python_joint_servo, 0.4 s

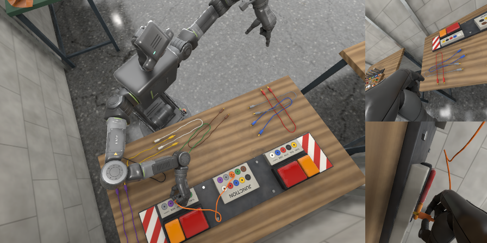R joints 118 43 -129 111 -153 103 -130, 547 -385 902, 3 -94 -33, 100 0 8, 1, tips 19 35 105, 19 57 107, 6 45 62, -10 43 55, -22 42 50. L joints 21 98 40 104 100 -102 20, 354 452 1137, 0 0 -100, -100 0 0, 72, tips 15 12 123, 15 -106 124, 6 -44 75, -10 -40 66, -21 -39 59. Torso joints 181. Base. Camera 517 -243 1781, -23 21 -95, 75 66 -4
right.servo_j([2.058, 0.748, -2.259, 1.945, -2.676, 1.802, -2.268])
right.gripper.move(0.001)
right.move_thumb(0.019, 0.035, 0.105)
right.move_index(0.019, 0.057, 0.107)
right.move_middle(0.006, 0.045, 0.062)
right.move_ring(-0.010, 0.043, 0.055)
right.move_little(-0.022, 0.042, 0.050)
left.servo_j([0.361, 1.702, 0.696, 1.822, 1.750, -1.774, 0.342])
left.gripper.move(0.072)
left.move_thumb(0.015, 0.012, 0.123)
left.move_index(0.015, -0.106, 0.124)
left.move_middle(0.006, -0.044, 0.075)
left.move_ring(-0.010, -0.040, 0.066)
left.move_little(-0.021, -0.039, 0.059)
torso.move(0.181)
base.move(0.000, 0.000, 0.000)

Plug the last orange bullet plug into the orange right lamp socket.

right.servo_j([2.068, 0.743, -2.255, 1.940, -2.666, 1.800, -2.279])
right.move_thumb(0.023, 0.058, 0.091)
right.move_index(0.024, 0.035, 0.092)
right.move_middle(0.006, 0.045, 0.063)
right.move_little(-0.021, 0.042, 0.050)
left.servo_j([0.362, 1.702, 0.696, 1.821, 1.750, -1.776, 0.340])
left.move_index(0.016, -0.106, 0.124)
left.move_middle(0.006, -0.043, 0.074)
